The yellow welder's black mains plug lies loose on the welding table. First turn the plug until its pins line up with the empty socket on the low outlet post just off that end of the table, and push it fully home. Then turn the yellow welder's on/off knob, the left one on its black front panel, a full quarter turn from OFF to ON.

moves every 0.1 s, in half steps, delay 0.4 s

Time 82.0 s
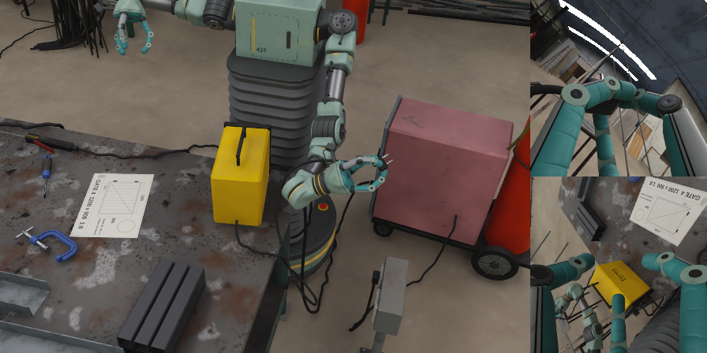C542 R398698619503573432518567572062t500461647i534519646m466519647e370694712 L577729518589455491454412487020t500506639i511517633m497473640e549751589

L538556520489496531500t504481482
L524534513t504481482
L514516509496500509500t504481482
Lt504481482
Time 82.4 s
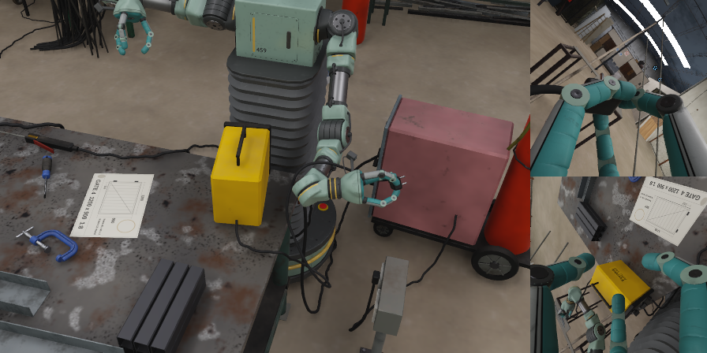C542 R398698619503573432518567572062t500461647i534519646m466519647e370694712 L590746521599485493485401494020t500506639i511517633m497473639e554756592

L503500503t504481482
Lt504481482
Lt504481482
Lt504481482
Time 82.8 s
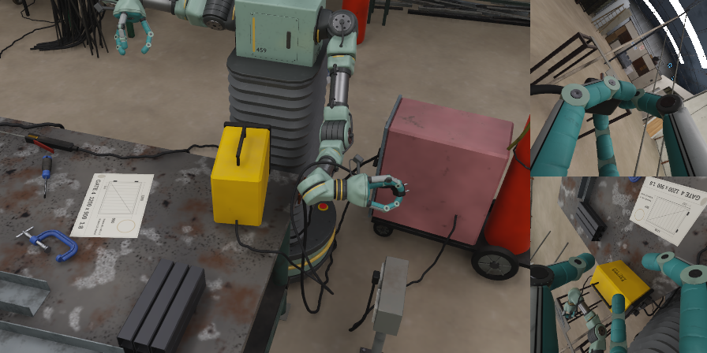C542 R398698619503573432518567572062t500461647i534519646m466519647e370694712 L594753523600497495497400497020t500506639i511517633m497473640e556758593

Lt504481482
Lt504481482
Lt504481482
Lt504481482
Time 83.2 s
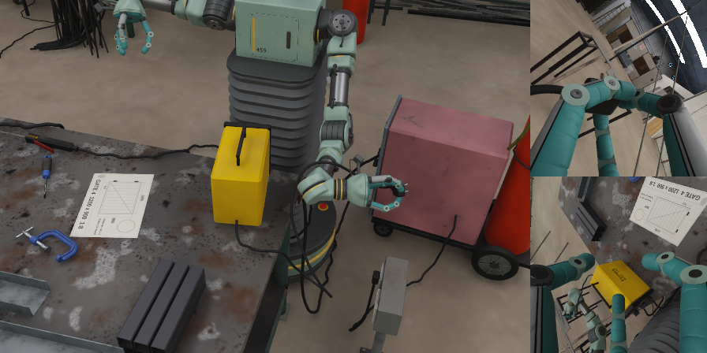C542 R398698619503573432518567572062t500461647i534519646m466519647e370694712 L594753523600497495497400497020t500506639i511517633m497473640e556758593

Lt504481482
Lt504481482
Lt504481482
Lt504481482
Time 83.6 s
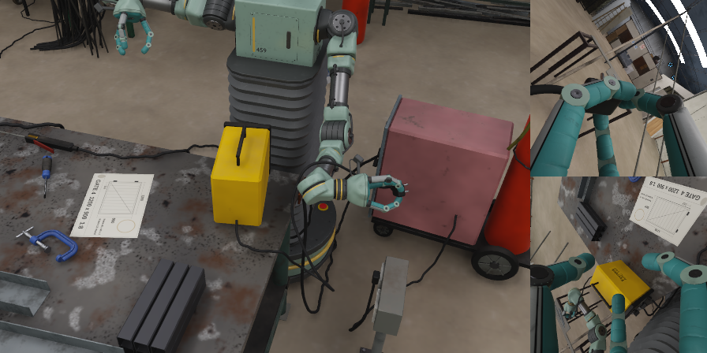C542 R398698619503573432518567572062t500461647i534519646m466519647e370694712 L593753523600497495497400497020t500506639i511517633m497473640e556758593

Lt504481482
Lt504481481
L502494501499500496500t504481481
L500474500505498488500t504481482
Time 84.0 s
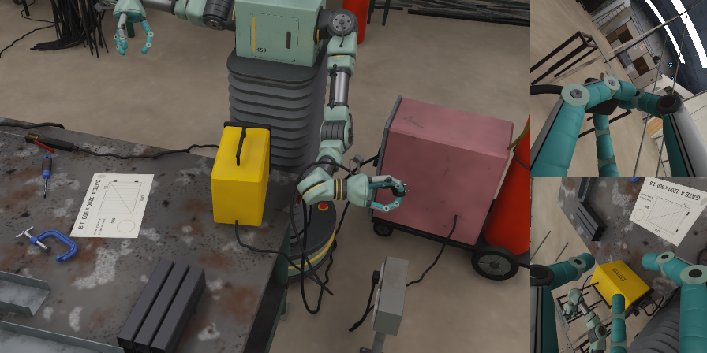C542 R398698619503573432518567572062t500461647i534519646m466519647e370694712 L593753523600497495497400497020t500506639i511517633m497473640e556758593

L495450497513498476500t504481482
L488418493524496463500t504481482
L481392490532494451500t504481482
L471374489539490441500t504481482
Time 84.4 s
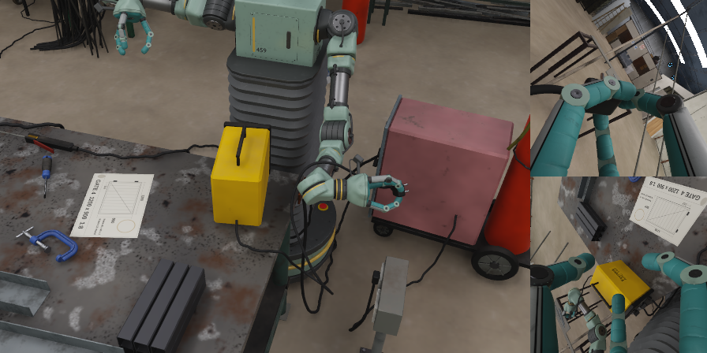C542 R398698619503573432518567572062t500461647i534519646m466519647e370694712 L593753523600497495497400497020t500506639i511517633m498473640e556758593

L463364490542488436500t504481482
L453362491543482432500t504481482
L445366493543478432500t504481482
L435372495541474431500t504481481e508478482
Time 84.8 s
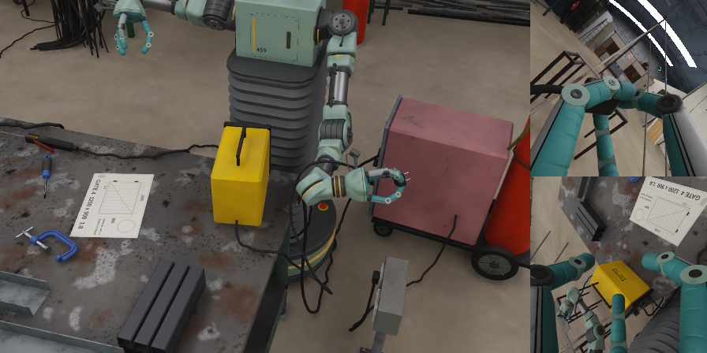C542 R398698619503573432518567572062t500461647i534519646m466519647e370694712 L591740522598479496478404484020t500506639i511517633m497473640e555756592

L425378495537470431500t504481481e511478485
L415386498535466432500t504481482e511476485
L409396497531464431500t504481482e507480486
L401404499529460431500t504481482e505480488
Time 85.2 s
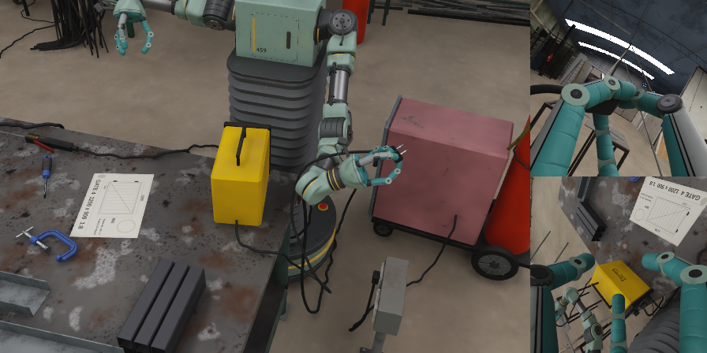C542 R398698619503573432518567572062t500461647i534519646m466519647e370694712 L583719520585447496450423460020t500506639i511517633m497473640e555753590

L395412498525458432500t504481482e505480488
L387422500523456431500t504481482
L381432500519454432500t504481482
L377442501514454431500t504481482
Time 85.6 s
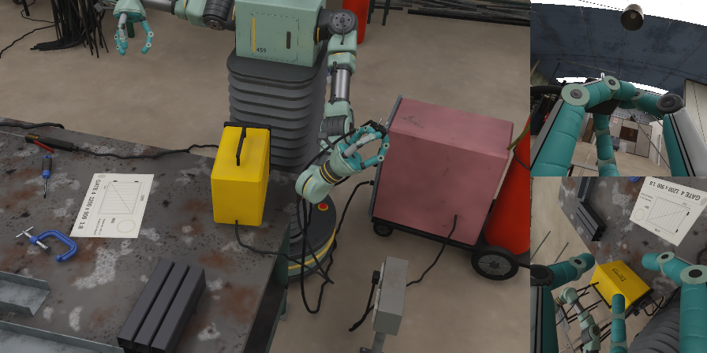C542 R398698619503573432518567572062t500461647i534519646m466519647e370694712 L569700519561421497437454437020t500506639i511517633m497473640e556750588

L373450502508452432500t504481482
L369460503505450433500t504481482
L365470503501450434500t504481482
L362482506496450433500t504481482
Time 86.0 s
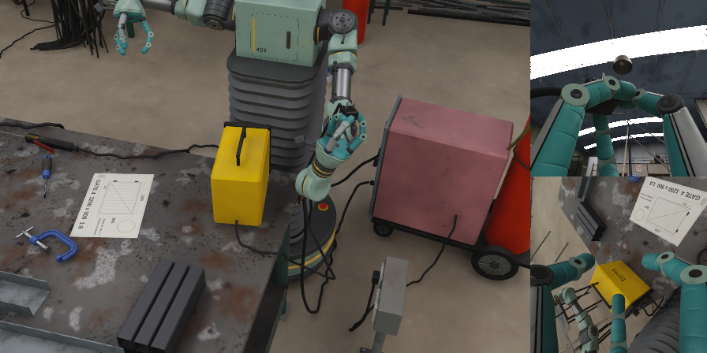C542 R398698619503573432518567572062t500461647i534519646m466519647e370694712 L550688518529404497443485419020t500506639i511517633m497473640e558748586

L360492509492452434500t504481481
L361502511486452433500t504481481
L359512511482452434500t504481482i462479482
L361520513476454436500t504481482
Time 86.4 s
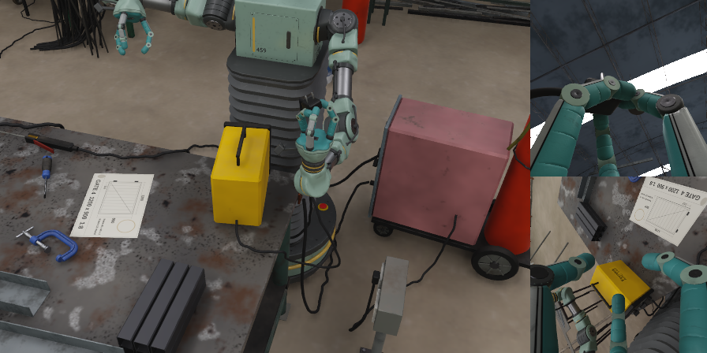C542 R398698619503573432518567572062t500461647i534519646m466519647e370694712 L528683518494400498465504406020t500506639i511517633m497473640e558746585

L360528517472456435500t504481482
L363534520468458436500t504481481
L364542524464460437500t504481481
L369546529458464438500t504481482
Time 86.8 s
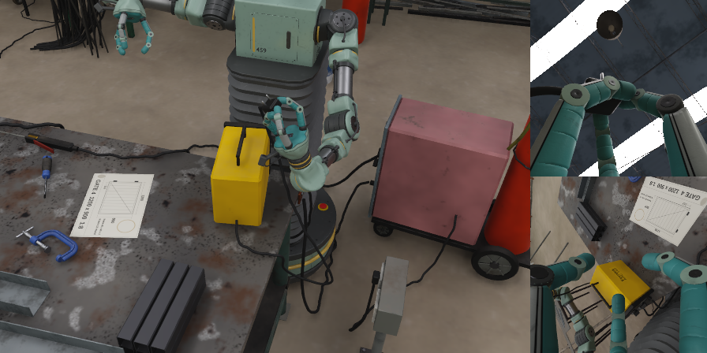C542 R398698619503573432518567572062t500461647i534519646m466519647e370694712 L504684520460408499492504400020t500506639i511517633m497473640e559744584

L370550533455468439500t504481482
L373554538449472440500t504481482
L377556544445476443500t504481481e480462486
L380560549441480444500t504481481e479460489
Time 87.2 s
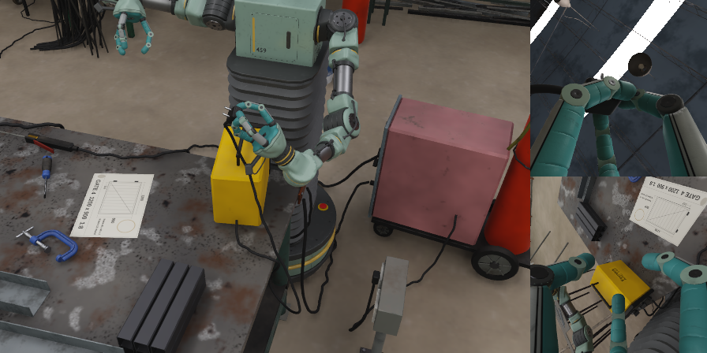C542 R398698619503573432518567572062t500461647i534519646m466519647e370694712 L482690522431428502514485402020t500506639i511517633m498473640e558741582

L384560555440484447500t504481482e474458488
L387560562436488447500t504481482e469456489
L391560569435494450500t504481482e465452490
L397560576433500452500t504481482
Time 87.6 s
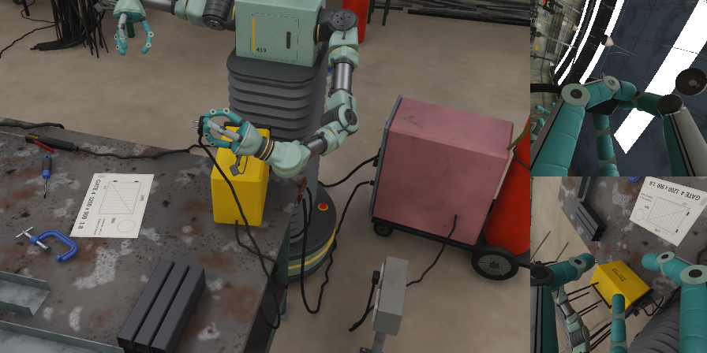C542 R398698619503573432518567572062t500461647i534519646m466519647e370694712 L461700528411454506518454413020t500505639i511517633m498473640e556736581

L400562581431504453500t504481482
L406562588432510455500t504481482
L412562595432514455500t504481482
L419566602432518457500t504481482
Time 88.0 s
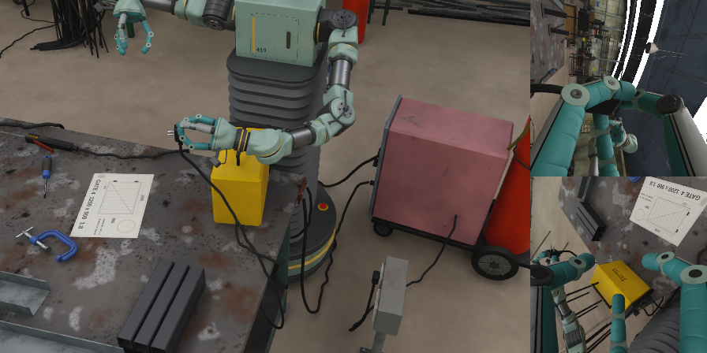C542 R398698619503573432518567572062t500461647i534519646m466519647e370694712 L442711537402484511506424435020t500505639i511517633m497473640e552730579

L429570606432524457500t504481482
L440576609434528456500t504481482
L450582609436532456500t504481482
L466592609441534452500t504481482
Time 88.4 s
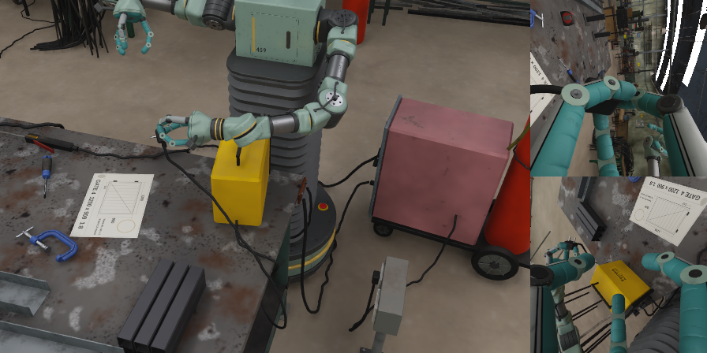C542 R398698619503573432518567572062t500461647i534519646m466519647e370694712 L427722551402513517482407467020t500505639i511517633m497473640e546722578

L481604603445536449500t504481482
L502614594448536447500t504481482
L520624584452536444500t504481482
L539630569456536438500t504481482
